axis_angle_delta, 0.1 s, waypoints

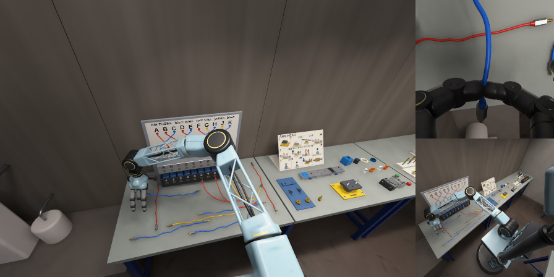R 687 479 160, -1 2 -100, -99 15 1, 0, tips 0 -12 157, 30 95 177, 0 6 158, -30 94 177. Base. Head -9 36. Camera 27 190 1009, 80 -12 -58, -15 -99 0

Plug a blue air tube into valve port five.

position: -4.4 0.4 5.2; rotation: 0.12 0.30 -0.95 6.3; thumb: 0.0 1.5 -1.1; middle: 0.0 -2.4 -1.7; ring: 0.0 0.0 0.0
base: 0.0 0.0 0.0
head: -0.2 0.1
